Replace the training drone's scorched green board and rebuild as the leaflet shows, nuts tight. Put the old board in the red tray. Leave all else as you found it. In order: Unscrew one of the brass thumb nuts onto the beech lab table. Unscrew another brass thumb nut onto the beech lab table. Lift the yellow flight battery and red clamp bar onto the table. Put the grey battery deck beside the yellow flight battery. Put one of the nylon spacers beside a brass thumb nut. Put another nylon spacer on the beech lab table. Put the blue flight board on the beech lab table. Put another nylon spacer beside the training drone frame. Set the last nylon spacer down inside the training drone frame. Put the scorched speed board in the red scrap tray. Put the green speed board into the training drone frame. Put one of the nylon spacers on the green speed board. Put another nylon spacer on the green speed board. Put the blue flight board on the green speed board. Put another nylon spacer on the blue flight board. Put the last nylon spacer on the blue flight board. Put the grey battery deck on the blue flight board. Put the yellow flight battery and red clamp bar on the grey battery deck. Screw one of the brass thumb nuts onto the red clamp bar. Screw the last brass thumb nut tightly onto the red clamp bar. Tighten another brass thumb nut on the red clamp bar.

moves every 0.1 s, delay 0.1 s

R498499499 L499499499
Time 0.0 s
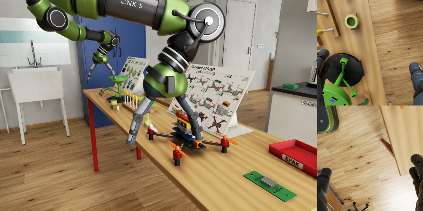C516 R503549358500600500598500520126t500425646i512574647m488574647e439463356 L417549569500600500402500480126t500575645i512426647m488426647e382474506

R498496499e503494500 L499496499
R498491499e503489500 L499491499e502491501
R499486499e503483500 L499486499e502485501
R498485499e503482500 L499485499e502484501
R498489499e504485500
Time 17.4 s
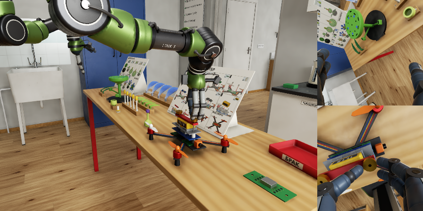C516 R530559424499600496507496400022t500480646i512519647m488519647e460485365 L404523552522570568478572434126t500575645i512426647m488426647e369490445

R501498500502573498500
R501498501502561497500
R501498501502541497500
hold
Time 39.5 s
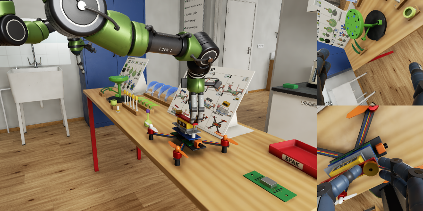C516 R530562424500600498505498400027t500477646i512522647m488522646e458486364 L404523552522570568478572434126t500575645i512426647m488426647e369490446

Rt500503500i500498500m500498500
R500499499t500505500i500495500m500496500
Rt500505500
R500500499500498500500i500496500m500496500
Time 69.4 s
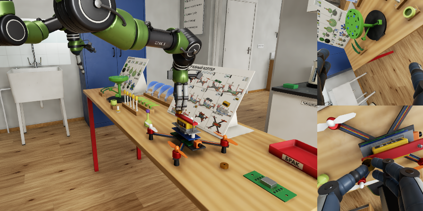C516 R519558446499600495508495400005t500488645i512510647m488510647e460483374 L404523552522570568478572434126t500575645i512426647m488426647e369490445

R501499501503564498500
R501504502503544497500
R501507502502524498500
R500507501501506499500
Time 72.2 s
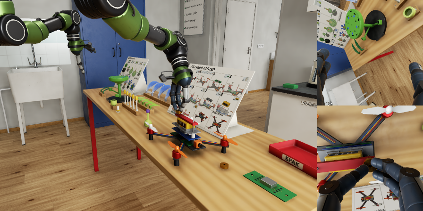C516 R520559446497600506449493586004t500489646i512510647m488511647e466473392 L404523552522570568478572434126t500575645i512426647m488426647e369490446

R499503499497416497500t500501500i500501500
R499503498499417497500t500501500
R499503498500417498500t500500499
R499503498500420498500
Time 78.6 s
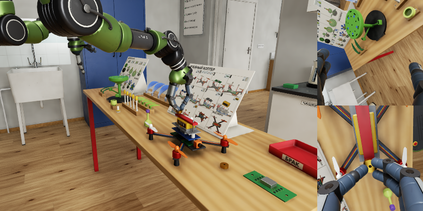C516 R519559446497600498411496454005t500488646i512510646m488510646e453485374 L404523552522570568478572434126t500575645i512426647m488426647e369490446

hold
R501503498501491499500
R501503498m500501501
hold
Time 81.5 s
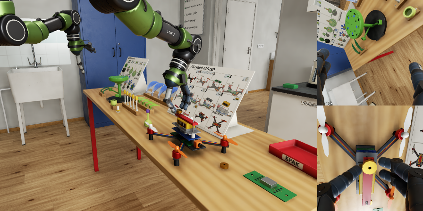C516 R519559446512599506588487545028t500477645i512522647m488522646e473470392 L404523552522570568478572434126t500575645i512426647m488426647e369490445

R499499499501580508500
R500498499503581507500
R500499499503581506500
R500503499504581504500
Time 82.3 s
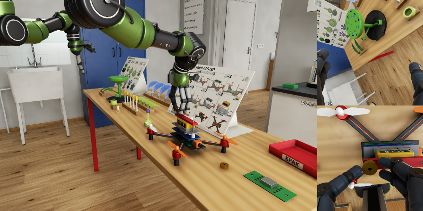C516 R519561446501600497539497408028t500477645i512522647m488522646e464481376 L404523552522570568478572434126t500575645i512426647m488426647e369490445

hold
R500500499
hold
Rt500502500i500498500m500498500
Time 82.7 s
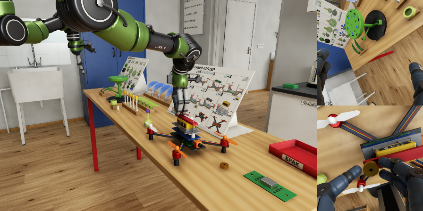C516 R519562447500600498524498403028t500477645i512522647m488522646e461482375 L404523552522570568478572434126t500575645i512426647m488426647e369490446

Rt500505500i500495500m500495500
R500499498
Rt500501500i500499500m500499500
R500499498501499500500t500503499i500498499m500498499
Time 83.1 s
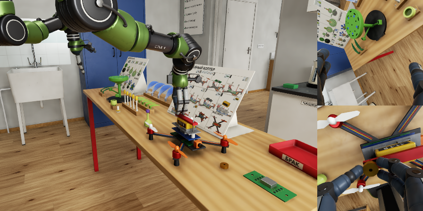C516 R519562447501600498524498403020t500481645i512518647m488518646e461482374 L404523552522570568478572434126t500575645i512426647m488426647e369490445

R500499499501493500500t500507497i500495498m500495498
R500499499501484500500t500510496i500493498m500493498
R500499498500466500500
R499499498500447500500t500509497
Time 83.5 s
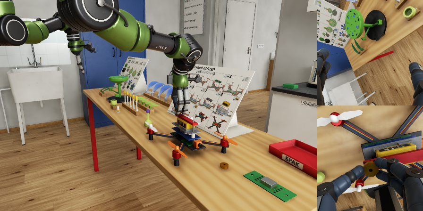C516 R519562447501600499532498405016t500482644i512516646m488516646e462482375 L404523552522570568478572434126t500575645i512426647m488426647e369490445

R499499498498432498500
R498499498497423497500
R498498498497420495500
R498498497498419495500
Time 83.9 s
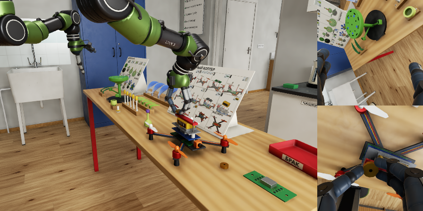C516 R519562446505600498584494446016t500482644i512515646m488516646e470477382 L404523552522570568478572434126t500575645i512426647m488426647e369490446

R499498497499419495500
R499498496499418495500
R500498496500418496500
R500498496500418497500
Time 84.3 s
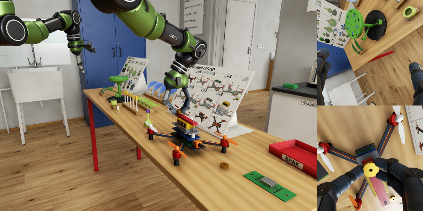C516 R519562446511599505596488526016t500482644i512516646m488516646e474470390 L404523552522570568478572434126t500575645i512426647m488426647e369490445

R501498497499418499500
R501498497498418500500i500494498m500494498
R502498498496418500500
R502498499495419500500
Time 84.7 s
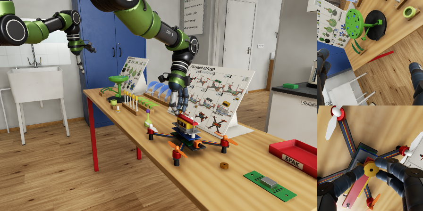C516 R519562446505599512544487589016t500483644i512516646m488516646e473469394 L404523552522570568478572434126t500575645i512426647m488426647e369490445

R501498499493419499500
R501498500492419498500
R500498500493419496500
R500498500494418495500
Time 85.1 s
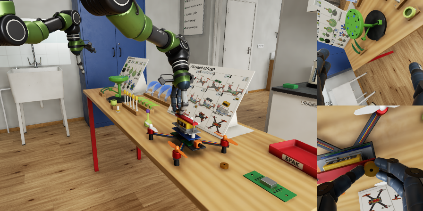C516 R520562446496600507463492593016t500483644i512516646m488516646e468471394 L404523552522570568478572434126t500575645i512426647m488426647e369490445

R499499499497418495500
R499499499498418496500
R499499499500419497500
R499498499500419498500
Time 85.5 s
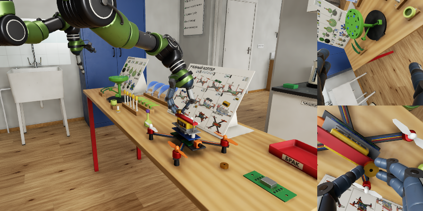C516 R520562446496600500406496534016t500483644i512515646m488516646e459479385 L404523552522570568478572434126t500575645i512426647m488426647e369490445

R499498499501423499500
R500498499502427499500
R501498499502439498500
R501497499503458498500
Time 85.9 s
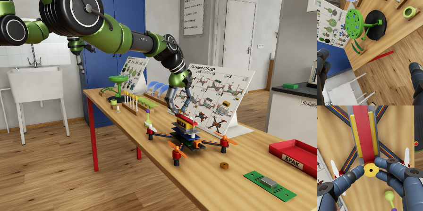C516 R519561446497600497410496456016t500483644i512515646m488516646e453484375 L404523552522570568478572434126t500575645i512426647m488426647e369490445

R501495499
R501493499
R500493499
hold
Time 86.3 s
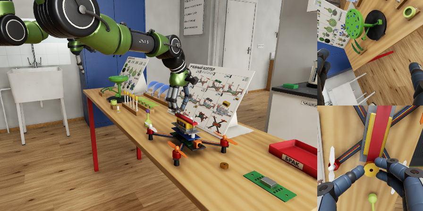C516 R520560446499600498426498433016t500483644i512516646m488516646e452486371 L404523552522570568478572434126t500575645i512426647m488426647e369490446

hold
hold
hold
R499491499
R501484497500501500500t500507498i500493497
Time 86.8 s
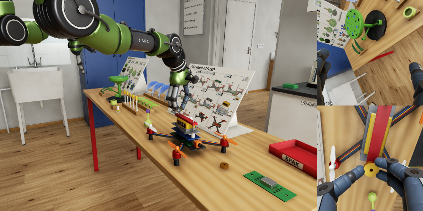C516 R520559446499600499426498433016t500483644i512516646m488516646e452486371 L404523552522570568478572434126t500575645i512426647m488426647e369490446

R507480483500504500500
R515481467500509500500
R523490449500514500500
R528500438500517500500
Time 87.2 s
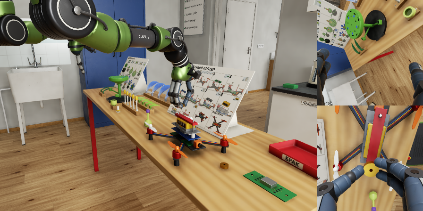C516 R522554441499600499423498437016t500483645i512515646m488516646e451486369 L404523552522570568478572434126t500575645i512426647m488426647e369490446

R531509432500519500500
R532516430500519500500
R532521431499519500500
R532525431499519500500
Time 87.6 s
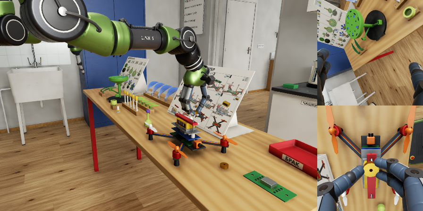C516 R531557422498600499412498453016t500483645i512515646m488516646e449488362 L404523552522570568478572434126t500575645i512426647m488426647e369490446

R531528432499519500500
R531530432499519499500
R530531433500519499500
R530533434500518499500
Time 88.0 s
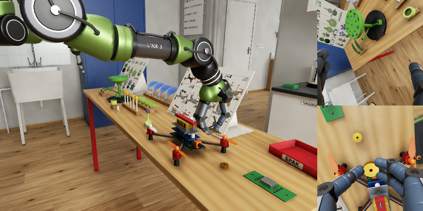C516 R541565401498600499404498471016t500483645i512515645m488516646e450488358 L404523552522570568478572434126t500575645i512426647m488426647e369490446

R530535435500518499500
R529536436499517500500
R527537441499516500500
R524537448499515499500
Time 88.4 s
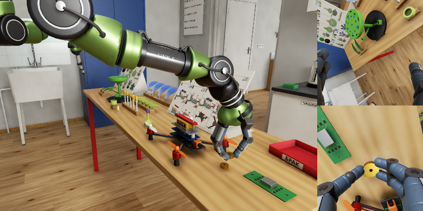C516 R550576382498600500401498489016t500483645i512515645m488516646e456487357 L404523552522570568478572434126t500575645i512426647m488426647e369490446

R517534461500511499500
R510529474500507499500
R505523485
R502518493
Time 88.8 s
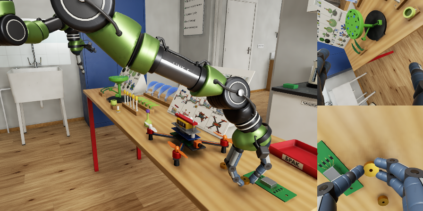C516 R555587370498600500400498501016t500483645i512515645m488516646e467484356 L404523552522570568478572434126t500575645i512426647m488426647e369490446

R500512497
hold
hold
hold
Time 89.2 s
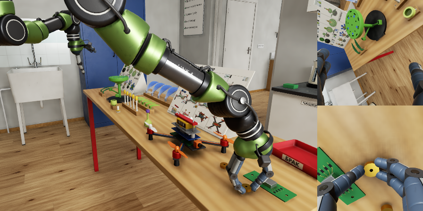C516 R556590369498600500400498501015t500483644i512516646m488516646e472482356 L404523552522570568478572434126t500575645i512426647m488426647e369490446

hold
hold
Rt500503499i500497499m500496499
Rt500499500i500499500m500499500
Rt500498500i500501500m500501500
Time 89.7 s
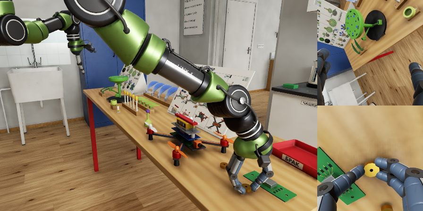C516 R556590369499600500400499501016t500483644i512516646m488516646e472482356 L404523552522570568478572434126t500575645i512426647m488426647e369490446

Rt500497500i500503500m500503500
Rt500496500i500504500m500505500
Rt500490501i500509500m500510500
Rt500481502i500519501m500519501
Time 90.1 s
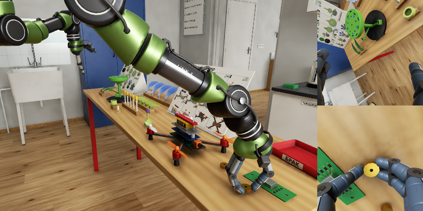C516 R556590369499600500400499501020t500481643i512518645m488518645e472482357 L404523552522570568478572434126t500575645i512426647m488426647e369490446

Rt500478502i500520501m500520501
Rt500480501i500517500m500517500
Rt500484501i500511500m500511500
R499501499t500494501i500499500m500499500
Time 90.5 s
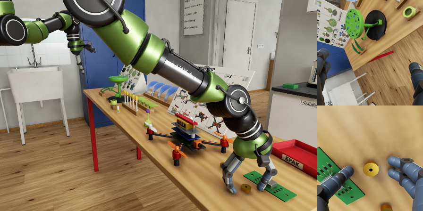C516 R556590369499600500400499501060t500462645i512539646m488539646e471482356 L403523552522570568478572434126t500575645i512426647m488426647e369490446

R499500499t500505500i500495500m500495500
R499495499t500512499i500491500m500491500
R498489499t500515498i500490499m500490499
R498484500t500512498i500492499m500492499
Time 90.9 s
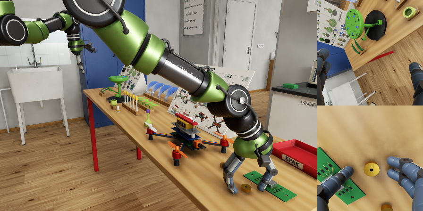C516 R556590369499600500400499501050t500467645i512534646m488535646e471482356 L404523552522570568478572434126t500575645i512426647m488426647e369490446

R498485500t500495501i500501500m500501500
R497485502i500504501m500504501
R495484506500499500500
R491480516500497500500
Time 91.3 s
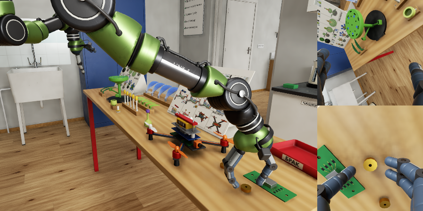C516 R555585369498600500400498501049t500466645i512533646m488533646e467484356 L404523552522570568478572434126t500575645i512426647m488426647e369490446

R486475528500495500500
R480473540500492500500
R475471550500490500500
R472471556500489499500
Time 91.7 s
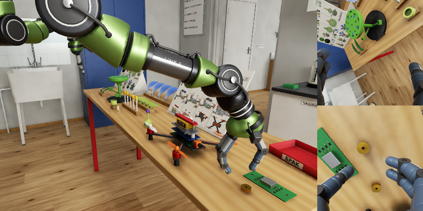C516 R551577380499600499400499495052t500465645i512533647m488534647e458487356 L404523552522570568478572434126t500575645i512426647m488426647e369490446

R470472559500489500500
R469474560500489500500
R469475561501488500500
R468476561501488500500
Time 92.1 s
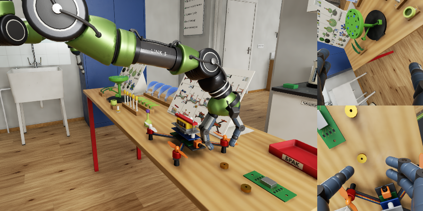C516 R543570395499600499401499484052t500465645i512533647m488534647e452488358 L404523552522570568478572434126t500575645i512426647m488426647e369490446

R469477562501488500500
R469477562501488500500
R469478561501488500500
R470479558501488500500
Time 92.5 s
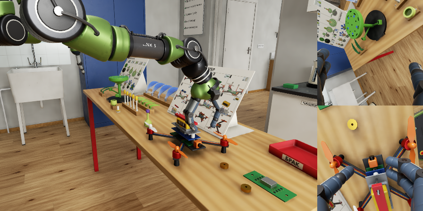C516 R534563414500600499404500472052t500465645i512533647m488534647e449488360 L404523552522570568478572434126t500575645i512426647m488426647e369490446

R473481553501489500500
R477485544501491500500
R483488533501494500500
R488492521500496500500
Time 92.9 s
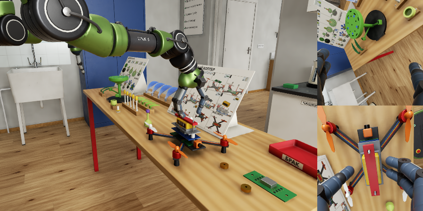C516 R527558430500600499408500462052t500465645i512533647m488534647e449488364 L404523552522570568478572434126t500575645i512426647m488426647e369490446

R494495512
R497498505
hold
hold
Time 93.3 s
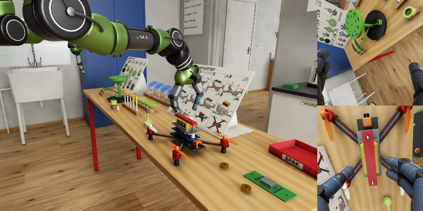C516 R525557435500600499409500459052t500465645i512533647m488534647e449487366 L404523552522570568478572434126t500575645i512426647m488426647e369490446

hold
R499506499501499500500
R499515499
R499524499
R499530499501499501500
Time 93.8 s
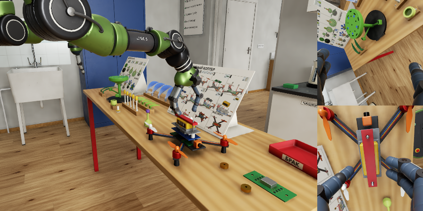C516 R524559435500600500409500459052t500465645i512533647m488534647e449487366 L404523552522570568478572434126t500575645i512426647m488426647e369490446

R500528499
R499524499
hold
hold
